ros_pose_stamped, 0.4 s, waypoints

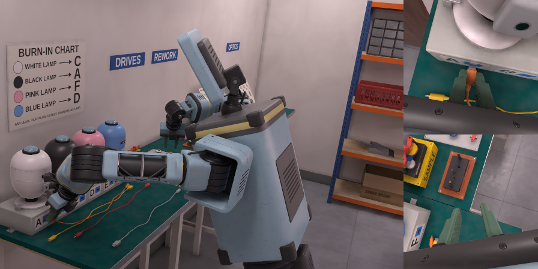R 474 -378 182, 22 -40 -89, -88 -48 0, 34. L 614 245 49, 51 0 -86, -2 -100 -1, 16. Base. Camera -322 1352 807, 34 -90 -28, -92 -38 10
right_pose: {position: {x: 0.4739, y: -0.3778, z: 0.1817}, orientation: {x: 0.836, y: -0.496, z: 0.201, w: 0.120}}
right_gripper: {position: 0.0338}
left_pose: {position: {x: 0.6140, y: 0.2453, z: 0.0491}, orientation: {x: -0.965, y: 0.010, z: -0.262, w: 0.000}}
left_gripper: {position: 0.0159}
base: {forward: 0.0000, left: 0.0000, turn_left: 0.000}

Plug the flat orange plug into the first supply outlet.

right_pose: {position: {x: 0.4739, y: -0.3778, z: 0.1816}, orientation: {x: 0.836, y: -0.496, z: 0.201, w: 0.120}}
left_pose: {position: {x: 0.6283, y: 0.2453, z: 0.0491}, orientation: {x: -0.965, y: 0.010, z: -0.263, w: 0.000}}
left_gripper: {position: 0.0004}
